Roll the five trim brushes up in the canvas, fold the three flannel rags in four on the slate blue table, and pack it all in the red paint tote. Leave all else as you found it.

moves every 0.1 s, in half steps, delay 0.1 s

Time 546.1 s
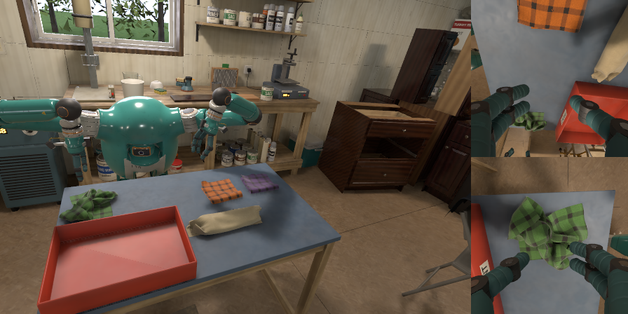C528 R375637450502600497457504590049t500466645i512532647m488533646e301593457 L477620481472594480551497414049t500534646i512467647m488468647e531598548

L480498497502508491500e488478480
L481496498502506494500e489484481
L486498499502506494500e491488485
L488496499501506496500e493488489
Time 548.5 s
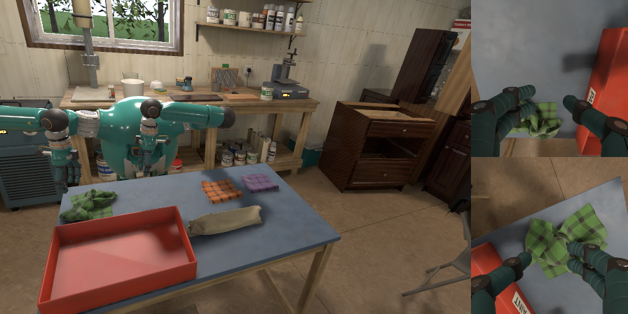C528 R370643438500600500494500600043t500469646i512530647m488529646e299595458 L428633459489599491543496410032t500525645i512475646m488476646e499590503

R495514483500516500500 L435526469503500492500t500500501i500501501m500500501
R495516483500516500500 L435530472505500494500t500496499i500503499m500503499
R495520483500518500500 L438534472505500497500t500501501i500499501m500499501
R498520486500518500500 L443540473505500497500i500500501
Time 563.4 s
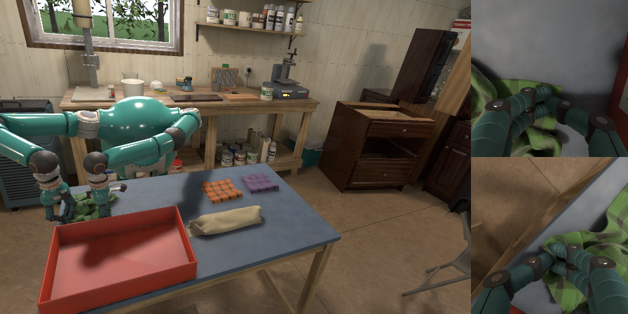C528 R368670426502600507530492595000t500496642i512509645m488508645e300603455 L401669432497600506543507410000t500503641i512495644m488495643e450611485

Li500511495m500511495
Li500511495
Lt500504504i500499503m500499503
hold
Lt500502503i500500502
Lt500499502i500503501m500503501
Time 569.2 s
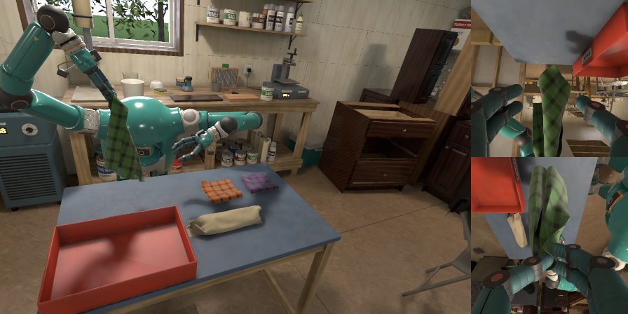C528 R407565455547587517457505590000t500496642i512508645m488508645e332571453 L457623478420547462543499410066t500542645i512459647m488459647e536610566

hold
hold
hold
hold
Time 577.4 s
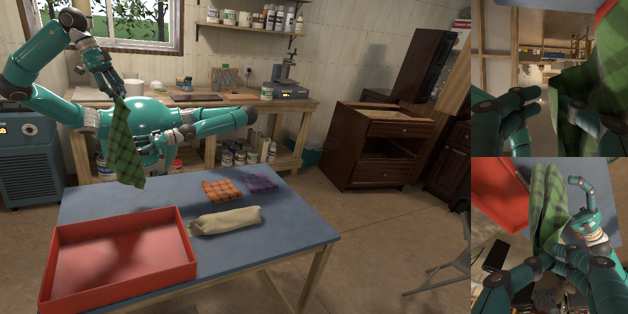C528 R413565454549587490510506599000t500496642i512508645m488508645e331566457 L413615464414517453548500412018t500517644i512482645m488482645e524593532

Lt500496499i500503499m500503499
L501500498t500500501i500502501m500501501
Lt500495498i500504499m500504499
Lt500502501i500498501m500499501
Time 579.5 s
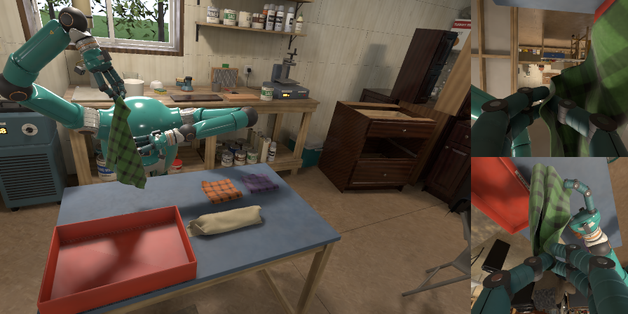C528 R413565454549587490510506599000t500496642i512508645m488508645e331566458 L413615463414517453548500412000t500505642i512493644m488493645e525595531

hold
hold
Lt500484492
Li500511495m500513494
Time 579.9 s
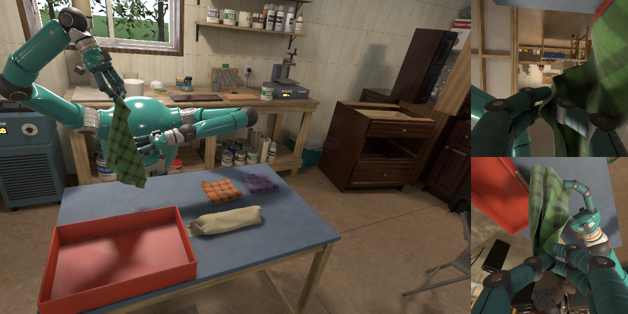C528 R413565454549587490510506599000t500496642i512508645m488508645e331566458 L413615463414517453548500412000t500504642i512495644m488494645e525595531

Lt500484491
Li500513494m500515493
hold
hold
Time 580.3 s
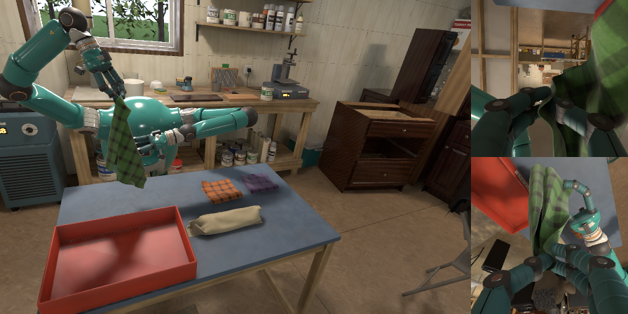C528 R413565454549587490510506599000t500496642i512508645m488508645e331566458 L413615463414517453548500412000t500504643i512494644m488494645e525595531

Lt500484491
hold
hold
R498500506502504501500 L505496509502500494500
R496502515504506501500 L511492519504500488500
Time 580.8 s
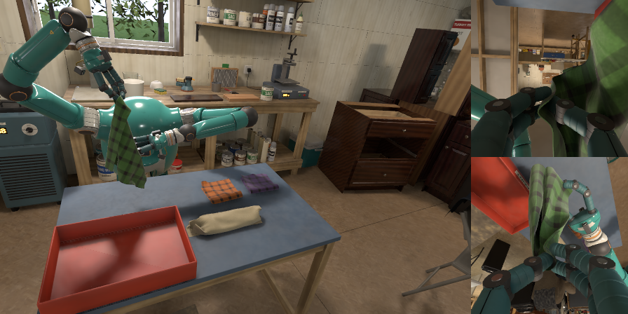C528 R413565454549587490511505599000t500496642i512508645m488508645e331566458 L413615463414518453548500412000t500504643i512494644m488494645e525595531

R493504525506508499500 L519488530506498482500
R490504528508510499500 L524484537507498478500
R491504531510510500500 L525484543507498475500
R492504529510512500500e500504497 L528484542507498475500
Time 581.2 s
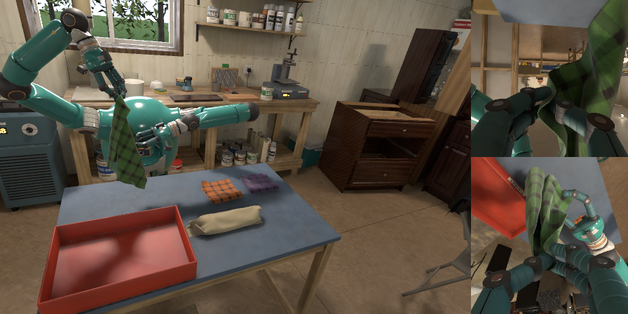C528 R411566459548587491518500598000t500496642i512508645m488508645e329566458 L418613470418532453549497413000t500503643i512495644m488494645e526591539

R491506531509512502500e498506496 L529482544509498476500
R491508531509510502500 L529482544509500476500
R491508531508510499500 L528482542507500475500
R492508529508512499500 L529482541510498475500
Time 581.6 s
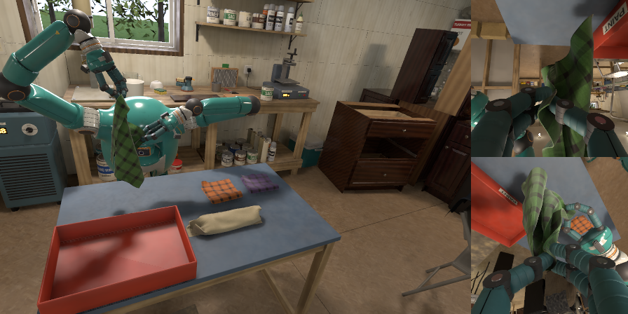C528 R409568467547588493527493596000t500496642i512508645m488508645e328566458 L425609481427551455549493413000t500503643i512495644m488494645e528586550

R489510530510512500500 L532480540510498475500
R491512531510510500500e499508494 L533478542509498476500
R491514531510510500500e499510492 L532480540507498475500
R492516529509512502500 L529478541507498475500
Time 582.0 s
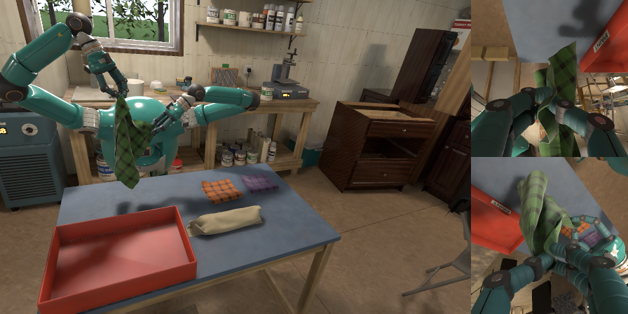C528 R407570473547588495535486593000t500496642i512508645m488508645e326567458 L432605490439566457549489413000t500503643i512495644m488494645e527582557

R490516528509512502500 L526476538509498476500e495488503
R491518531508510499500 L526474538510498475500e495490491
R490518528508510499500e496512492 L524472537510500475500e491488483
R490518528508510499500 L521472535509500476500e488484480
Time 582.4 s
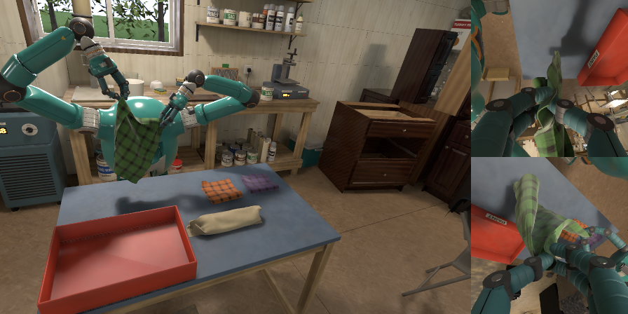C528 R405574480547588497543481588000t500496642i512508645m488508645e324568458 L438600499452579461547486413000t500503643i512495644m488494645e526579556

R492520527509510502500 L518474532509498476500e485482473
R492520527509510502500 L514474531507498475500e482480468
R492520527508510499500e495508496 L512478530510498475500e479478463
R492522527508510499500e500512490 L509480530510498475500e476474466
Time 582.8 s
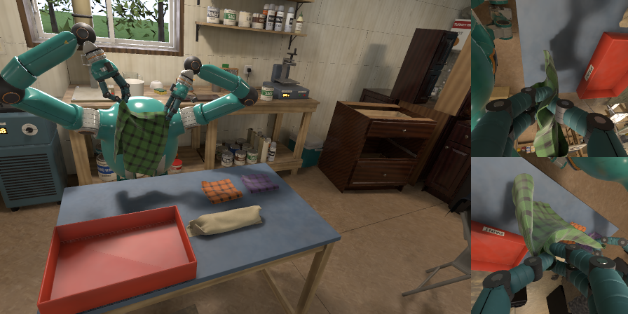C528 R403578485546589498549477584000t500496642i512508645m488508645e323569458 L441595505466587465546483413000t500503643i512495644m488494645e524577552

R493522525507510501500 L505480529509498476500e472470468
R493524525507510501500 L502482530507498475500e470472464
R492522527508510499500 L500482528507498475500e466470466
R491522524508508499500e495508496 L500484526509498476500e466468476
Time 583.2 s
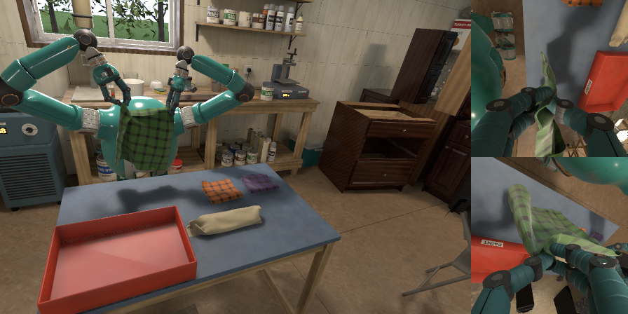C528 R401583491546589500555472579000t500496642i512508645m488508645e322571457 L443591512484594470544480412000t500503643i512496644m488494645e518571545

R494518521507506501500e505510491 L499488520508498481500
R496514515504504501500e508506493 L500492516506500487500
Re504504495 L501496508503500492500
hold
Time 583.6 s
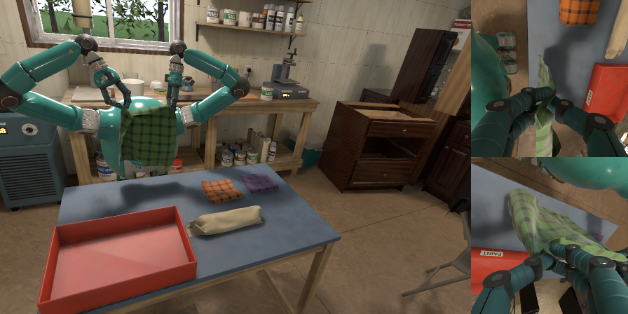C528 R400586495546589501558469575000t500496642i512508645m488508645e322573455 L443589516496597475542479412000t500503643i512496644m488494645e512565541

R500500500
R500500500500502500500
hold
R500500500
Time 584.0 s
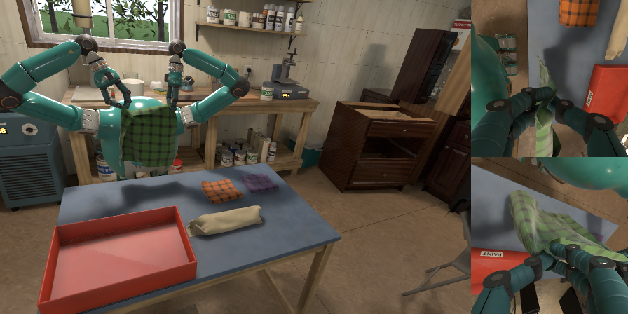C528 R400586495546589501559469575000t500496642i512508645m488508645e322573455 L443589516497597475542479412000t500503643i512496644m488494645e511564540

hold
hold
hold
hold
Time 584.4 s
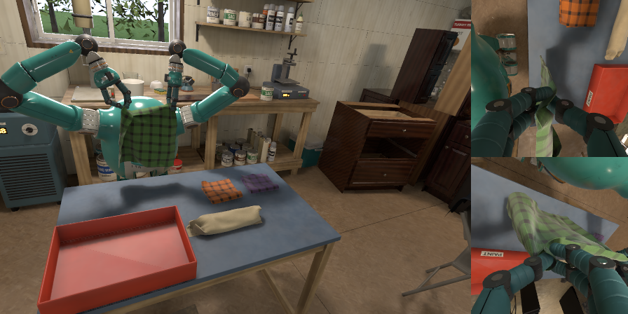C528 R400586495546589501559469575000t500496642i512508645m488508645e322573455 L443589516497597475542479412000t500503643i512496644m488494645e512565540

hold
hold
hold
hold
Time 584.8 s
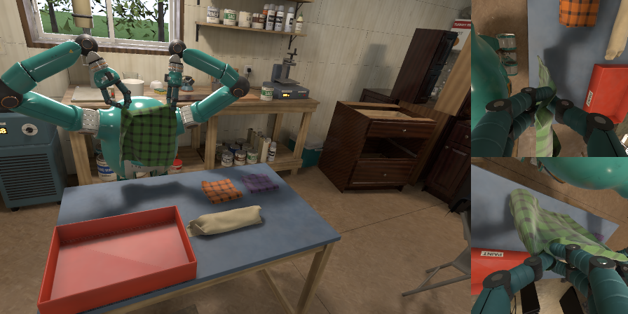C528 R400586495546589501559469575000t500496642i512508645m488508645e322573456 L443589516497597475542479412000t500503643i512496644m488494645e512565540

hold
hold
hold
hold
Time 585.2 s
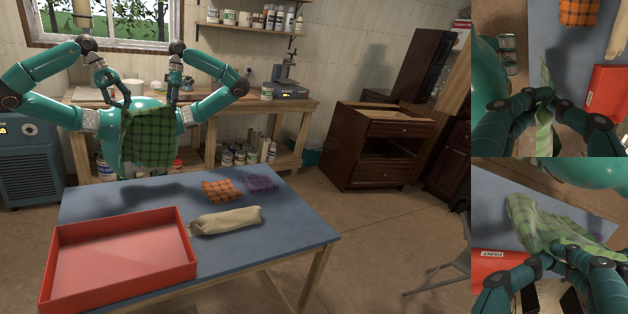C528 R400586495546589501559469575000t500496642i512508645m488508645e322573455 L443589516497597475542479412000t500503643i512496644m488494645e512565540

hold
hold
R500512500500500503500 L501512498
R502526501 L504524498501500498500
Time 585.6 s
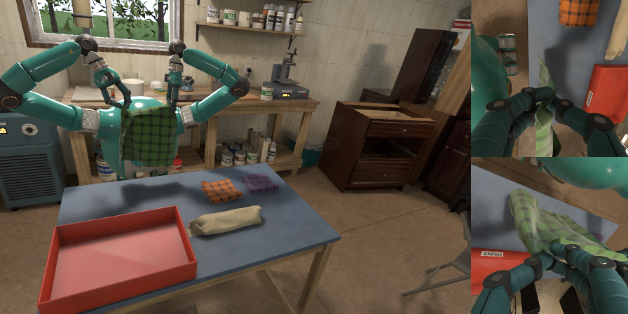C528 R400587495546589501559469575000t500496642i512508645m488508645e322573455 L443589516497597475542479412000t500503643i512496644m488494645e512565540

R503540502502500504500 L508538496504500498500
R502548501501500506500 L511548493504500498500
R504552495501502506500 L511552489506498499500
R507552491502502507500 L512552484506498499500
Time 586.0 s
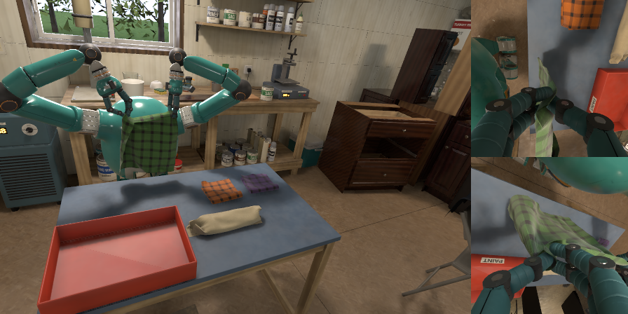C528 R400596495543590501560470574000t500496642i512508645m488508645e322575454 L445598515498597478542481411000t500503643i512496644m488494645e514568540

R511548480e496518492 L515548478
R515544471503500502500 L516542470503500500500
R516540464503500502500 L519538464504500501500
R518534461503500502500 L518536461
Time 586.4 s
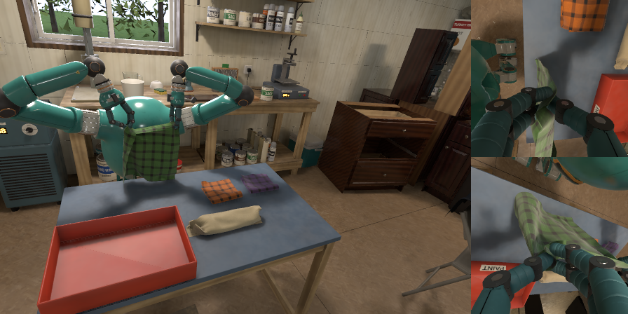C528 R403606491540592503561471573000t500496642i512508645m488508645e321579452 L448608510498598481543484411000t500503643i512496644m488494645e517573538

R519532459 L519532459502500501500e512522497
R519530459502500501500 L519530459502500501500
R519530456504500501500 L521530458503500502500
R519530456504500501500 L519530456506500502500
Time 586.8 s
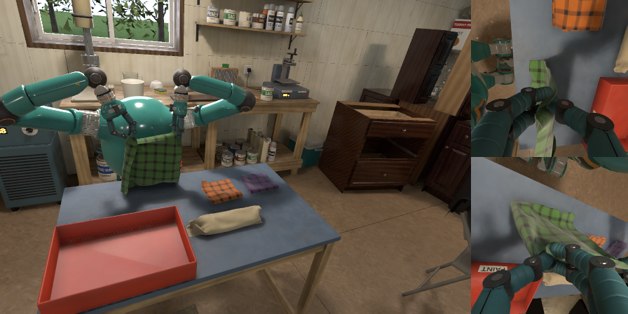C528 R407613482539592505562470573000t500496642i512508645m488508645e322585449 L453615501497599483543486411000t500503643i512496644m488494645e520579537

R520528455503500502500 L520530455
R519528456503500502500e505518491 L521530458503500502500
R521530458504500501500e503516492 L521530458503500502500
R521530458504502501500 L521530458504500501500
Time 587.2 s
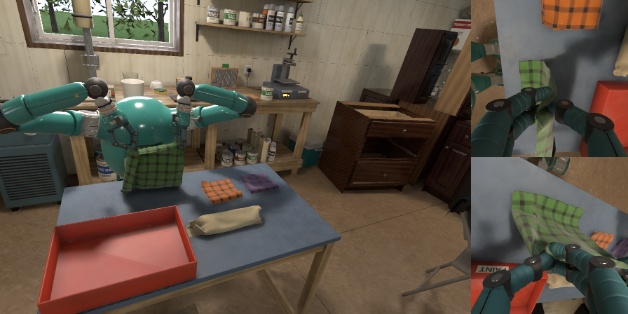C528 R411619472537592508562469572000t500496642i512508645m488508645e323590446 L457622492495599487543490410000t500503643i512496644m488494645e522585534

R521530458503502502500 L519530456
R518532458503500502500 L519532459502500501500
R518532461 L518534461502500501500
R517534462 L517536462
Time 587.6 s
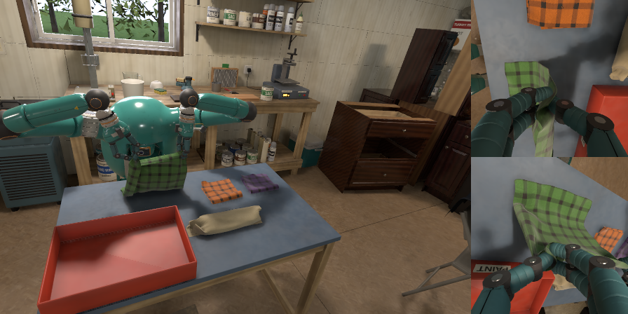C528 R416626463536593511563467571000t500496642i512508645m488508645e325594444 L462628483494599489543493410000t500503643i512496644m488494645e523589531

R517536462500500500500 L517536462502500501500
R517538462 L517536462
R517538465502500501500 L517540465
R516540467 L516542467
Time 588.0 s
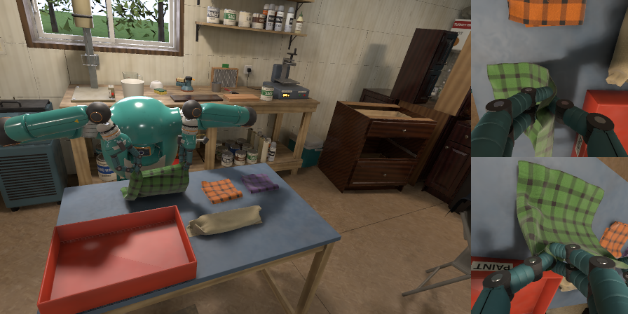C528 R420634455536593511563467571000t500496642i512508645m488508645e327599442 L465636475493599490543494410000t500503643i512496644m488494645e523594528

R516540467 L516542467e499514492
R513542467e507518495 L515542468
R514544470e507518495 L514542470
R512544472e507518495 L512544472
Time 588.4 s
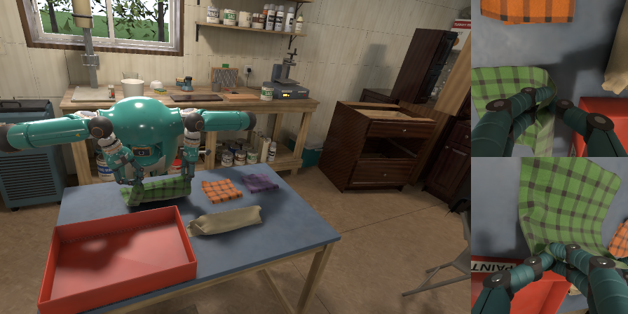C528 R423643448535593512563467570000t500496642i512508645m488508645e330604440 L469645468493599491543494410000t500503643i512496644m488494645e523598526

R514546473 L512546472
R513548474498500499500 L513548474
R511550476 L512550479
R509546476498502499500 L509548479498500499500
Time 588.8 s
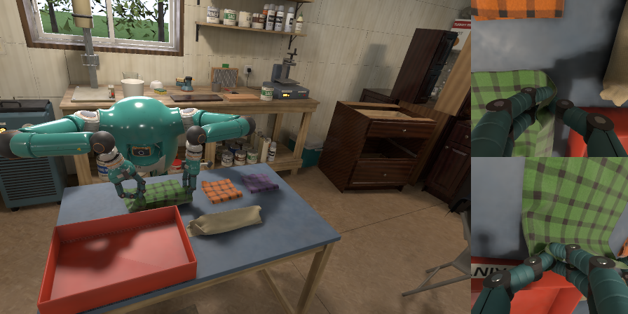C528 R426653443536593512563467571000t500496642i512508645m488508645e331609439 L472655462493599490543494410000t500503643i512496644m488494645e523603524

R506538482 L508540483
R506528489498500499500 L506528489498500499500
R504514495 L502514494
R500504497497500500500
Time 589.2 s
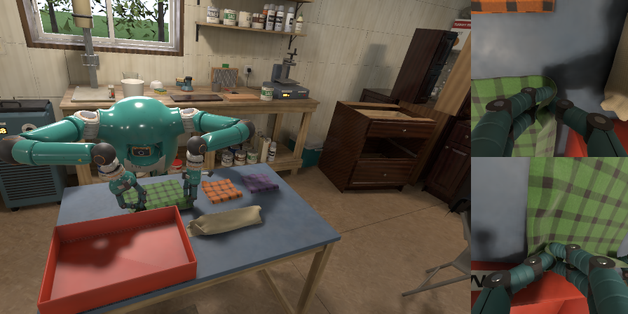C528 R428661439536593511563467571000t500496642i512508645m488508645e332614438 L473663458494599490543493410000t500503643i512496644m488494645e523608522

hold
hold
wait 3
R502498501
hold
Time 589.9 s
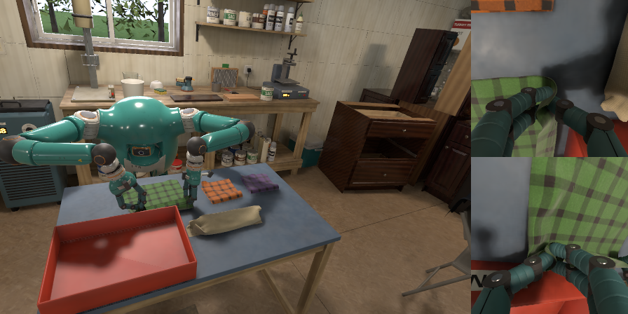C528 R427661439536593510563468571000t500496642i512508645m488508645e332613438 L473663458494599489543493410000t500503643i512496644m488494645e523608522

hold
hold
Rt500513493i500486494m500488495 L504500495t500486492i500510496m500514494
R500498500t500504498i500494497m500495498 L505500491t500496497i500503499m500506497
Rt500494502i500502500m500503501 L505502491t500507502i500494502m500496500
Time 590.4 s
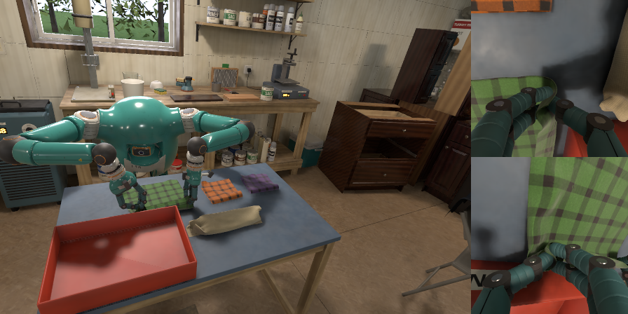C528 R428661439536593510563468571000t500496642i512508646m488508645e333613438 L474663458494599489543493410000t500503643i512496644m488494646e523608522

R498498499t500489503i500506501m500507502 L505502491t500510503i500492503m500493501
R498498499t500487503i500509501m500509502 L505502491t500514503i500488502m500489501
R500496500t500492502i500506501m500506501 L503502490t500509501i500493501m500493501
Rt500494500i500506500m500505500 L505502491t500507500i500493500m500493500
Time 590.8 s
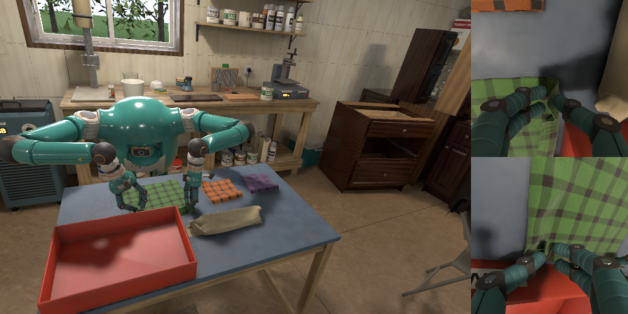C528 R427660439536593510563468571014t500484645i512515646m488515647e333613438 L474663455494599489543493410014t500516646i512485646m488485646e522609521

R500498500t500496500i500504500m500504500 L505500491m500497500
R500498500t500496500i500505500m500505500 L505500491t500505500i500495500m500495500
Rt500496500i500504500m500504500 L505500491t500504500i500496500m500496500
R500498500t500496500i500505500m500505500 L505502491t500505500i500495500m500495500
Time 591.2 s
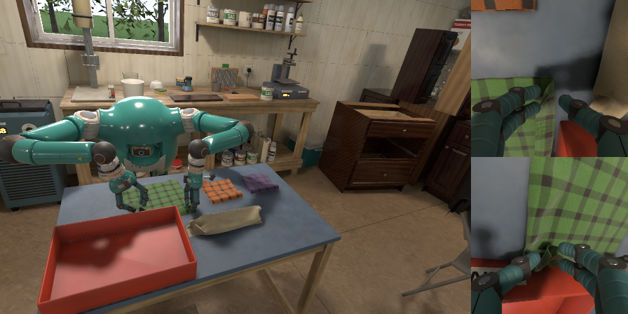C528 R427660439536593510563468571023t500479645i512520646m488519647e333613438 L475663453494599489543493410023t500521645i512481646m488481647e522609520

R500498500t500496500 L503502490i500496500m500496500
R500498500t500495500i500505500m500505500 L503502490t500504500i500495500m500495500
R500498500i500503500 L503502492t500503500
Rt500498500 L504500495
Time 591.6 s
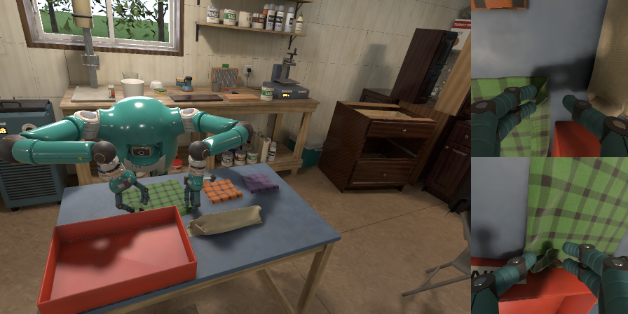C528 R427659439536593510563468571034t500474645i512525646m488525647e333613438 L476664451494599489543493410034t500526645i512475646m488475647e521609519

hold
L500500500
hold
R500498500t500499500i500501500m500501500 L500498500t500501500
R497486500 L502492501
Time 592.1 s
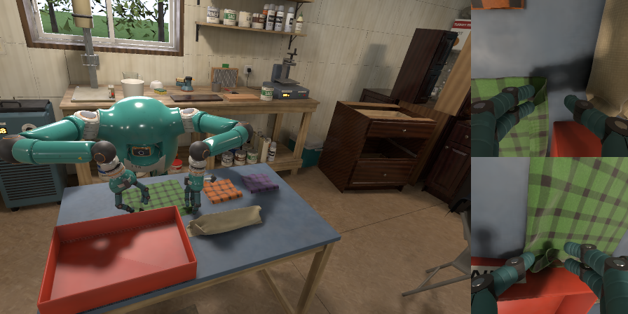C528 R428659439536593510563468571035t500473645i512526647m488526647e333613438 L477664451494599489543493410036t500527645i512474646m488474647e521609519

R496472502t500497500i500503500m500503500 L503482500t500502500i500498500m500498500
R493456502e495474503 L504472501
R493444505t500497500i500504500m500503500e495470503 L504464501t500502500i500498500m500498500
R502444514e505474504 L503460502
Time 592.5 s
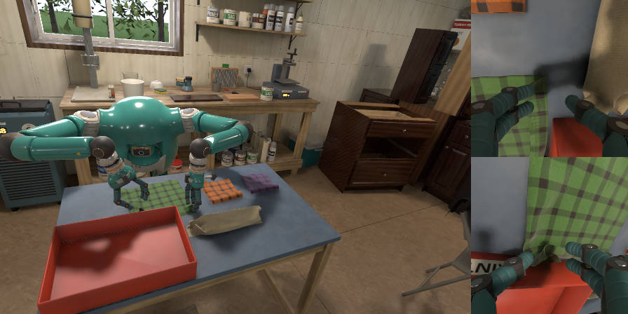C528 R427653439536593510563468571040t500471646i512528647m488528647e332610439 L477660451494599489543493410039t500529645i512473647m488473647e521608519

R514454521500496500500t500497500i500503500m500503500e518478499 L505460504t500502500i500498500m500498500e497488500
R517474521498484503500t500498500 L508462506e503482510
R518490516495474506500t500498500i500502500m500503500 L509466512t500502500i500497500m500497500
R520496516492470507500 L512468517499500502500i500498500m500498500
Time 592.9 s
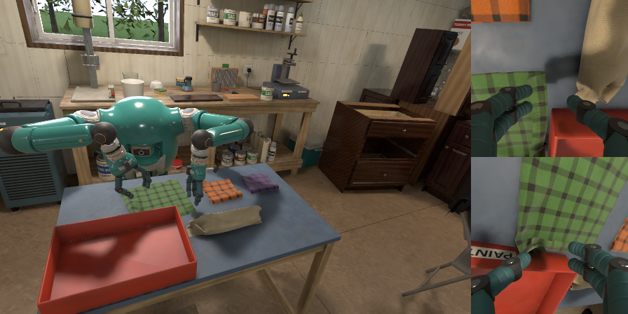C528 R428644443535593511559469574046t500468646i512531647m488531647e335605439 L478652452494599489543493410043t500530645i512471647m488471647e521604520

R524500519489470507500t500498500i500502500m500502500 L514474521499500504500t500503500i500497500m500497500
R528502522489470507500t500498500 L516478525499500507500
R531502525492470507500t500497500i500502500m500502500 L516482528498500509500t500503500i500497500m500497500
R532502528492470507500t500498500i500502500 L516484531498500509500i500498500m500498500
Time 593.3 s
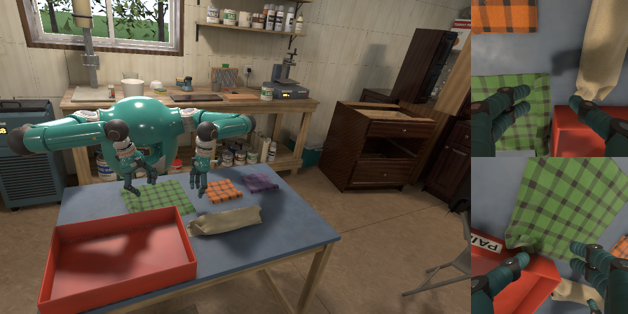C528 R434644448527596511540478589050t500466645i512533647m488533647e347604438 L481645457490599488543494410048t500533645i512468647m488468647e525601528

R532500528492470507500t500498500i500503500m500502500 L518486532499500507500t500502500i500498500m500498500
R532502528492470507500i500502500m500502500 L518486532499500507500
R533502526492470507500t500498500i500502500m500502500 L518486532499500507500t500502500i500498500m500498500
R533502526489470507500m500502500e551484510 L518486532499500507500t500502500i500498500m500498500
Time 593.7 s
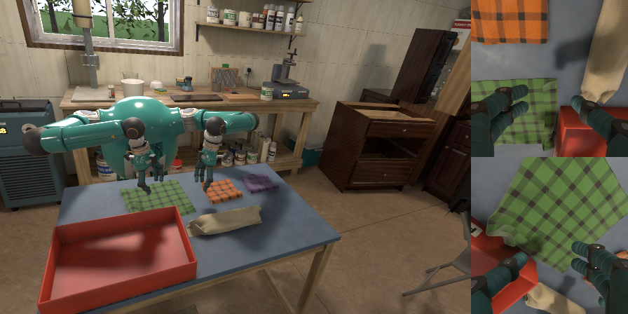C528 R440644453520597511522484596054t500464645i512535647m488535647e356604438 L484643463485598487543495410052t500535645i512466646m488466647e528601534

R532502528491470505500t500498500i500502500m500502500 L518484532499500507500t500503500i500497500m500497500
R532500528492470507500t500498500i500502500m500502500 L518484532499500507500
R530500526492470507500t500497500i500503500m500503500 L518486532499500507500t500502500i500497500m500497500
R529502525492470507500t500498500i500502500m500502500 L518486532499502507500i500498500m500498500
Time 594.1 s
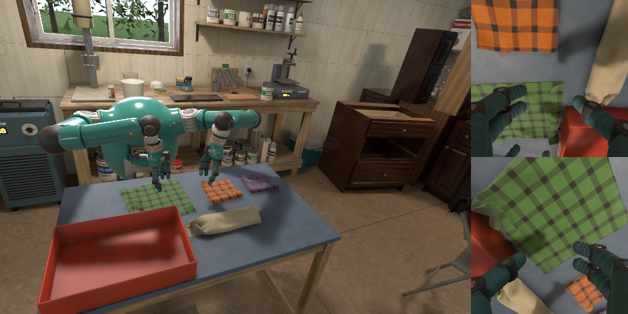C528 R446644459513599508500491600058t500462645i512537646m488537647e367601441 L488639471480597486544496410057t500538645i512464646m488464647e531601543

R525502523492470507500t500498500i500502500m500502500 L518486532498502506500t500502500i500498500m500498500e508490545
R524502519492470507500 L518486532498500506500
R520504516492470507500 L518484532498500509500t500503500i500498500m500498500
R529514521493474505500i500501500m500501500 L520486533499500507500i500498500m500498500
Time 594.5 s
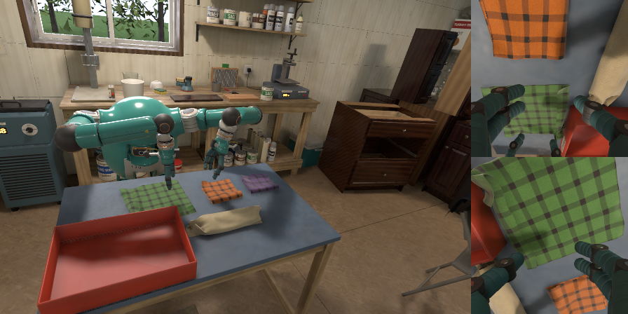C528 R452645464506600505478497597062t500460645i512539646m488539647e377600444 L491636478475596485543497410061t500539645i512462646m488462647e533599553

R540522527496478505500 L520486533499500507500t500503500i500497500m500497500
R543532526498478506500 L518486532499500507500
R542538521498478506500 L518486532499500507500i500498500m500498500
R533536516499480504500 L515488527501500506500
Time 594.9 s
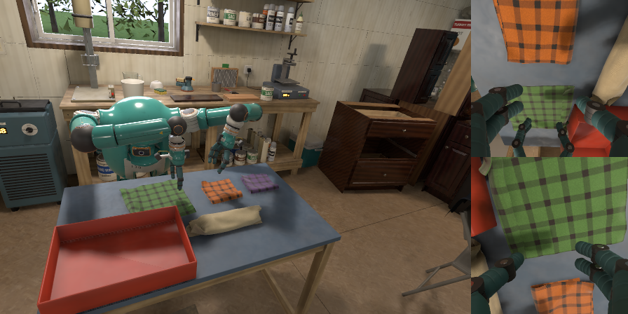C528 R459649469501600502460499592063t500459645i512539646m488540647e387602449 L495633485470594484543498410066t500542645i512459646m488459647e533598562

R523526510499486502500 L511490519499500504500
R512514504499492502500
L500500503
hold
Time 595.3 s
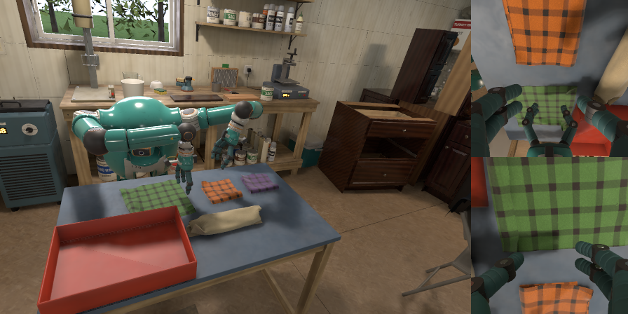C528 R465655471499600501450498587063t500459645i512540646m488540647e394605452 L497631489467593483544499410067t500543645i512458646m488458646e533598568

L500500500
hold
R499506502
R499514502
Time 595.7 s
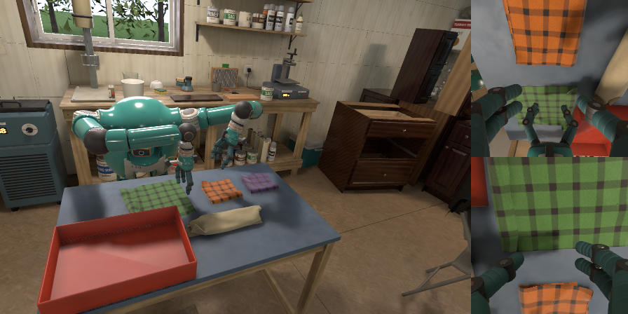C528 R465655471498600501450498587063t500459645i512540646m488540647e394605452 L497631489467593483543499410067t500543645i512458646m488458646e533598568

R498524499e495506496
R497532498
R497534498
R497534500500502500500
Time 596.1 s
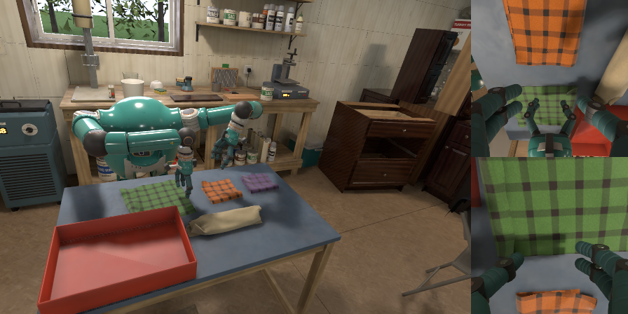C528 R464662471498600501450498587063t500459645i512540646m488540647e393608451 L497631489467593483543499410067t500543645i512458646m488458646e533598568

R497532500
R497532500
R498526499
R500518500
